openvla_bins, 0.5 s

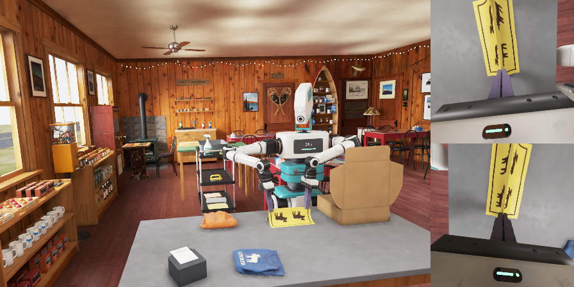R 314 373 1600, 18 98 11, 13 9 -99, 2. L 525 362 1624, -9 99 8, -12 -9 99, 2. Base. Camera 672, -4 -99 -13

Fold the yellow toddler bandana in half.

129 95 106 96 130 124 10 128 95 106 96 130 126 0 128 128 128
